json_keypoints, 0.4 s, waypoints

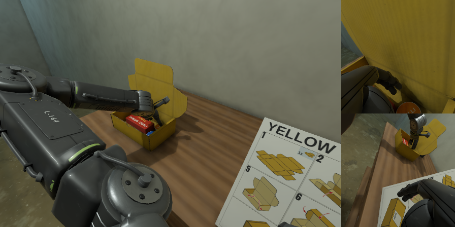R 293 74 962, 0 0 -100, -4 100 0, 81, tips 12 -11 103, 20 89 104, 6 90 105, -8 34 56, -18 33 50. L 241 640 881, 42 2 -91, 3 -100 0, 55, tips 12 -6 105, 20 -73 106, 6 -73 106, -8 -34 56, -18 -33 50. Base. Head 69 33. Camera 84 86 1295, 30 78 -55, 93 -36 0
{"right": {"points": [292.7, 74.2, 1082.1, 294.6, 23.7, 962.2, 291.0, 124.2, 962.0], "thumb": [12.3, -10.7, 103.2], "index": [20.1, 88.7, 104.1], "middle": [5.7, 89.6, 105.1], "ring": [-8.4, 34.0, 55.7], "little": [-18.0, 32.5, 50.4]}, "left": {"points": [190.5, 637.6, 990.2, 241.9, 601.9, 881.1, 239.4, 677.1, 881.3], "thumb": [12.4, -5.6, 104.6], "index": [20.2, -73.5, 105.7], "middle": [5.6, -73.3, 105.6], "ring": [-7.8, -34.3, 55.7], "little": [-17.7, -32.5, 50.2]}, "base": [0.0, 0.0, 0.000], "head": [1.201, 0.580]}

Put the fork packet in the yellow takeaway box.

{"right": {"points": [292.3, 72.8, 1082.4, 293.8, 22.8, 962.2, 291.2, 123.4, 962.5], "thumb": [12.4, -10.1, 103.2], "index": [20.1, 88.7, 104.2], "middle": [4.7, 89.6, 104.6], "ring": [-8.5, 34.0, 55.8], "little": [-17.0, 32.8, 50.5]}, "left": {"points": [204.7, 598.5, 1054.8, 225.2, 551.4, 939.9, 257.3, 620.0, 942.5], "thumb": [13.3, -6.5, 104.5], "index": [20.2, -73.9, 105.7], "middle": [5.5, -72.9, 105.7], "ring": [-7.8, -33.4, 55.5], "little": [-17.5, -32.5, 50.2]}, "base": [-0.1, 0.0, 0.000], "head": [1.199, 0.580]}
